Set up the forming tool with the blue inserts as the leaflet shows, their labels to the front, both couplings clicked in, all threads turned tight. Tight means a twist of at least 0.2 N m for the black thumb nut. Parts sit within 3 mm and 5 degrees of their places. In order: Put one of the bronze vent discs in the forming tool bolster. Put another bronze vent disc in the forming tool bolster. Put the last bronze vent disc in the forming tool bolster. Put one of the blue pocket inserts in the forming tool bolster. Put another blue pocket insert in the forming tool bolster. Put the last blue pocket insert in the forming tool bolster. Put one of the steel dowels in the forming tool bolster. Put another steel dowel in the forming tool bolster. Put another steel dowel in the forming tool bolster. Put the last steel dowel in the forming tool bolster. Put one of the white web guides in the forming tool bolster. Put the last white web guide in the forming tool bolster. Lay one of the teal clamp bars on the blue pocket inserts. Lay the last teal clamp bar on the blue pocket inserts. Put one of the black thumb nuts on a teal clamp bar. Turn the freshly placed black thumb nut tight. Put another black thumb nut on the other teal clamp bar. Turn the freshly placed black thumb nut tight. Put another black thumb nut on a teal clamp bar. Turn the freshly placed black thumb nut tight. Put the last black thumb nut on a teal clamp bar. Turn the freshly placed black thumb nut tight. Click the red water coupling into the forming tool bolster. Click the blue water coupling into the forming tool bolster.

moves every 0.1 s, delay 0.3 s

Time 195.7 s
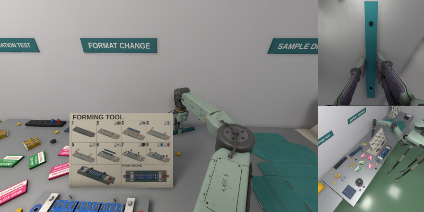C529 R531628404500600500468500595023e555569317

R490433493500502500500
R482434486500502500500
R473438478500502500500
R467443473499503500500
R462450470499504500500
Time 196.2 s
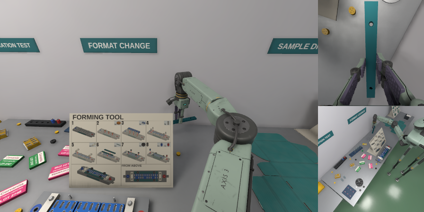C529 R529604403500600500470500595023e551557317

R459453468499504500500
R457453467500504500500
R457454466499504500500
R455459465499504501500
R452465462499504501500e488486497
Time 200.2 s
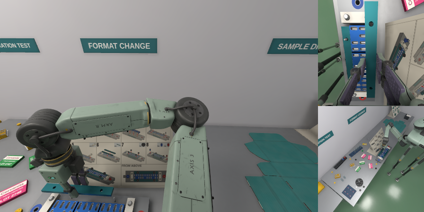C529 R434606307499600500505500600023e522552328

R515508499e514508499
R525515499e525512497
R521518499e521513498
R510517499
R501513500
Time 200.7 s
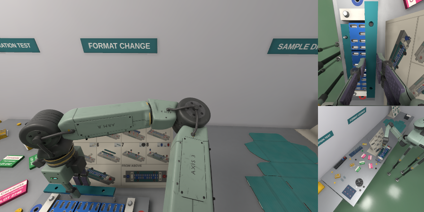C529 R436607307500600500505500600023e524553328

R499510500
R500509500
R500509500
R500507500
hold
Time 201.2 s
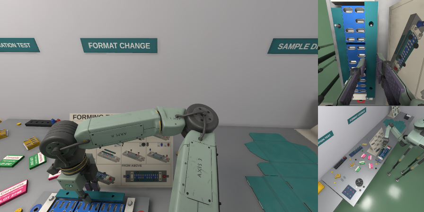C529 R441615306500600499505501600023e529557327

hold
hold
R500500500500500500510
hold
hold
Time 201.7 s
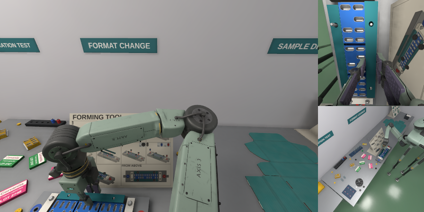C529 R441618306500600500505500600023e529558328

hold
hold
hold
R500485500
R496472499500498500505
R479469496500490500500
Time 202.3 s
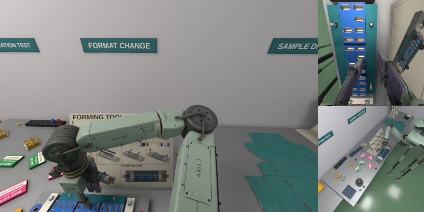C529 R441618306500600500505500600034e529558328

R460478493500480500500
R444489490500470499500
R435496489500463500500
R434500488500458500500
R433501488500455501500
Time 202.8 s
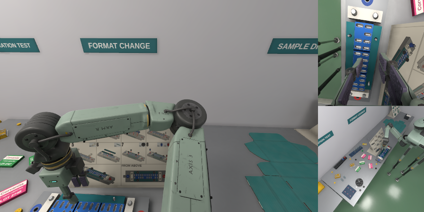C529 R431607305500600500486500599039e521554329

R435501488500454501500
R437501489500455501500
R436500490501455501500
R434501489501456502500
R437501489500461502500
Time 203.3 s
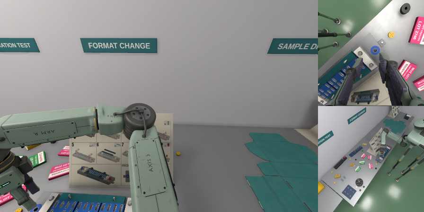C529 R401606299501600499427502568039e484558330

R439501490500465501500
R451500492501475501500
R465500494501484501500
R482500498501492502500
R494501500500497501500
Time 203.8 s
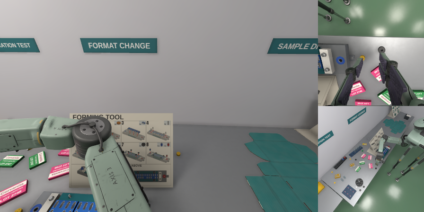C529 R366606293502600499400501498039e453562317

hold
R500500501
hold
R500502501
R500512500
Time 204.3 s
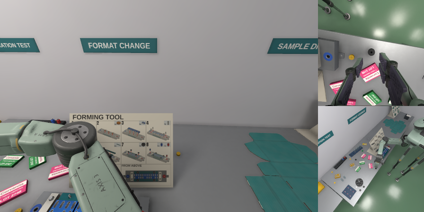C529 R359606292501600500401501488039e445562311

R500525500
R500534500
R500536500
R500532500
R500525500
R500517500500500501500
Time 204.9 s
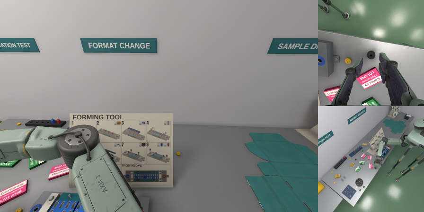C529 R359617292501600500401501488039e446566313

R500511500
R500506500
hold
hold
R500500500500500500482
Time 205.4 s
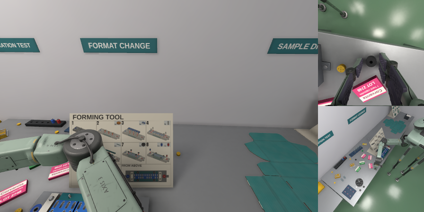C529 R359627292500600500401500488039e446572314

hold
hold
hold
hold
hold
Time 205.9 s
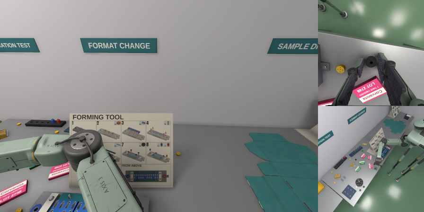C529 R359627292500600500401500488028e446572314

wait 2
R500485500
R502468500500498500500
R510454499500490500500
R523452499500479500500
R540463498500468500500e529488518
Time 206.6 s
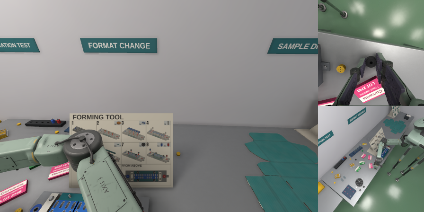C529 R359626292500600500401500488024e446571314

R555477497500459499500e542488524
R561492497500454499500e549489525
R559498497500454499500
R559500497500454498500e548500520
R559500497499454498500e549496516
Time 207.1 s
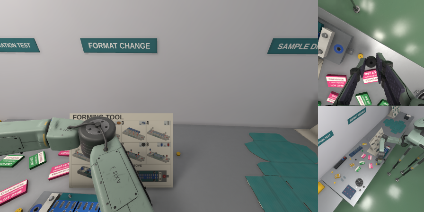C529 R374606291499600500414499448024e458563321

R561501496499455498500e551499514
R560501496499459499500
R551501497500469499500
R537501498500480499500
R519501499500490499500
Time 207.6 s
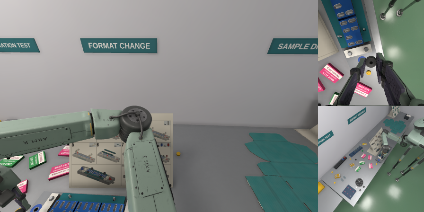C529 R401605290499600500470500405024e483560330

R508501500499496499500
hold
hold
R500511500
R500521500
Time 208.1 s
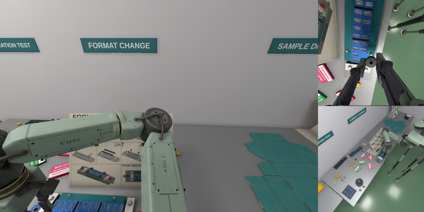C529 R420605289500600500510500400024e496564333

R500522500
R500513500
R500509500
R500508500
R500508500
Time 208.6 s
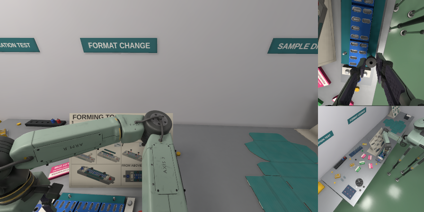C529 R420612289500600500510500400024e497567334

R500508500
R500506500
hold
hold
R500500500500523500500
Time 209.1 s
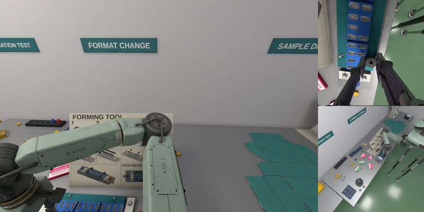C529 R420616289500600500510500400024e497570334

R500501501500547500500
R500501501500558500500
R500500501500558500500
R500501500500559500500
R500501500500559500500
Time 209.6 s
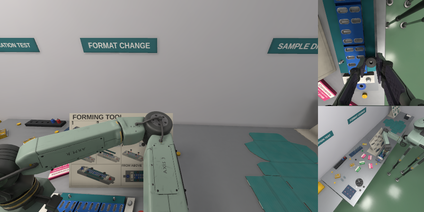C529 R420616289500600500478500402024e498567334

R500500500500560500500
R500500500500560500500
R500500500500559500500e502482494
R500500500500560500500e501496499
R500500500500559500500
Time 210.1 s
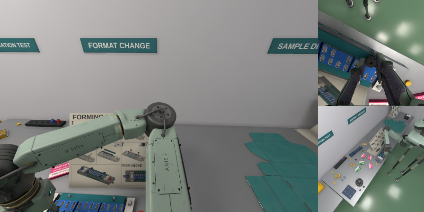C529 R420616289500600500405500469024e500557331

R500501500500559500500e499503501
R500500500500560500500e500500500
R500500500500560500500e498506502
R500500500500560500500e499499499
R500500500500560500500e499501500
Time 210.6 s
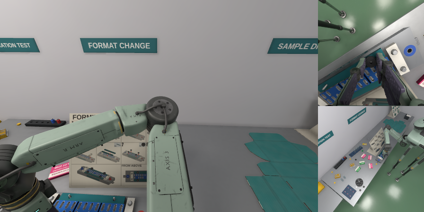C529 R420617289500600500425500566024e501553330

R500500500500559500500e499499499
R500500500500560500500e500497499
R500500500500559500500e499500500
R500500500500559500500e499500500
R500500501500560500500e499504501
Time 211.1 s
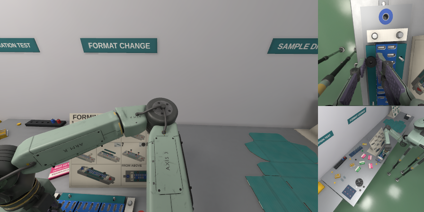C529 R420617289500600500520500598024e501553330

R500500501500560500500
R500500501500560500500e500502501
R500500501500559500500e500500500
R500500501500560500500
R500500501500556500510
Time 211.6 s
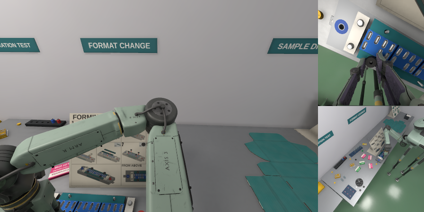C529 R420617288500600500595500531024e500552330

R500500501500537500508
R500500500500515500500
hold
R500500500500496500500
R500500500500475500500e498513505
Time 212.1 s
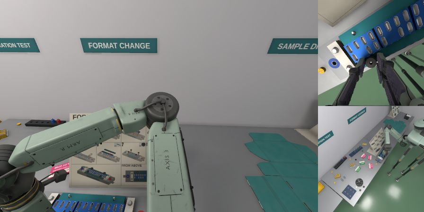C529 R420617289500600500584500446028e501547328

R500501500500453500500
R500501500500440500500
R500501500500437500500
R500500500500436500500e496525508
R500500500500437500500
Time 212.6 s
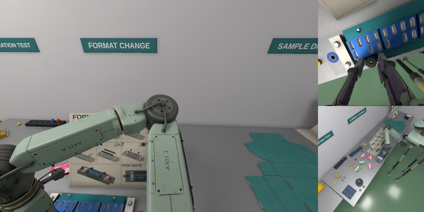C529 R420617289500600500592500461032e501551330

R500501500500437500500
R500501500500436500500
R500501500500437500500e496520504
R500500500500436500500
R500500500500436500500e500507502
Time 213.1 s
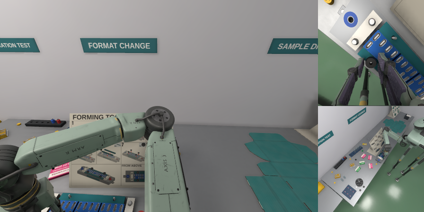C529 R420617289500600500577500564032e498563333

R500500500500436500500e500500500
R500500500500437500500
R500501500500437500500e501499500
R500501500500436500500
R501500500500437500500e501499500
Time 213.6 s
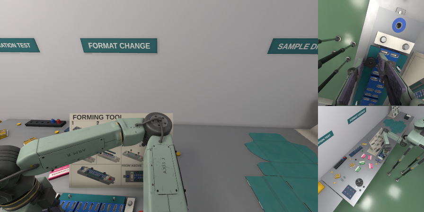C529 R420617289500600500465500594032e497569334

R500500500500436500500e502496500
R500500501500437500500
R500500500500436500500e500501500
R500500500500436500500e501499500
R500499500500436500500
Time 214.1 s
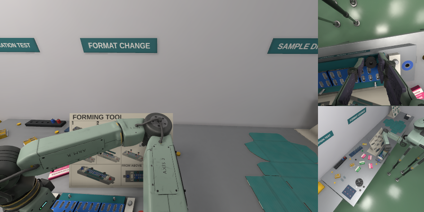C529 R420617289500600500402500521032e497569334

R500500500500436500500e500500500
R500501500500437500500e500496499
R500500500500441500488
R500500499500460500500
R500500500500483500500
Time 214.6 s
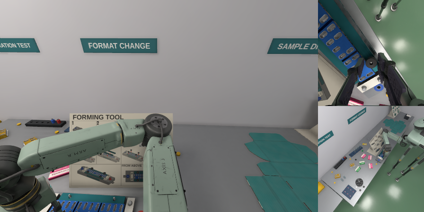C529 R420617289500600500439500421032e497570334

hold
hold
hold
hold
hold
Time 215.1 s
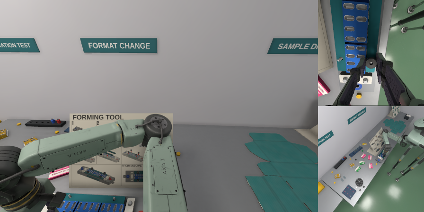C529 R420618289500600500502500400024e497571334

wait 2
R500499500500525500500
R500499500500549500500
R500499500500561500500
R500499500500562500500
R500499500500563500500
R500499500500564500500
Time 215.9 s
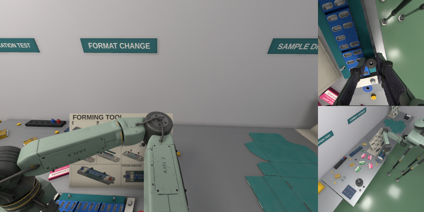C529 R420618289500600500459500409024e498568334

R500499501500564500500
R500499501500563500500
R500498501500563500500e502483494
R500498501500563500500e501494498
R500498501500563500500e498500499
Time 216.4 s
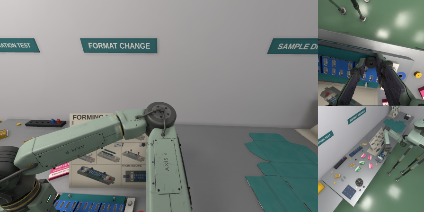C529 R420618289500600500400500495024e500558332

R500498501500564500500e499502500
R500498501500564500500e500496498
R500498501500564500500e499500500
R500498501500564499500e500498500
R500498501500563499500e499503501
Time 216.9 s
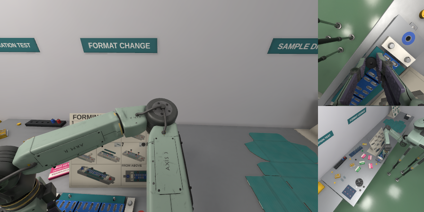C529 R420617289500600500451500587024e501554330

R500498501500563500500e501496498
R500498501500563500500e500501500
R500498501500563500500e501497499
R501498501500562500500e500503501
R501498501500564500500e500498499
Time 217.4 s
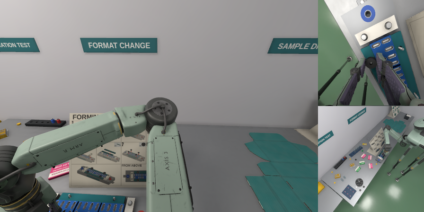C529 R420617288500600500557500582024e501553330

R501498501500563500500e499504501
R501498501500563499500e500500500
R501498501500559499510
R501498501500539499509
R500498500500516500500
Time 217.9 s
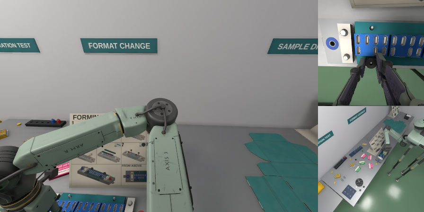C529 R420618289500600500599500487024e501554330

R500500500500503500500
R500500500500496500500
R500500500500475500500
R500500500500452500500e497520507
R500501500500440500500
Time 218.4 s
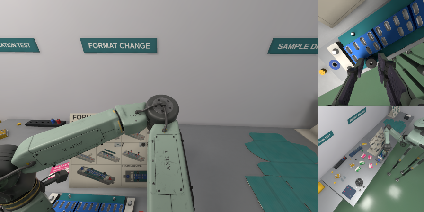C529 R420617289500600500583500444033e501550329

R500500500500437500500
R500500499501438500500e495522506
R500500500501437500500
R500500500500437500500
R500500500500437500500
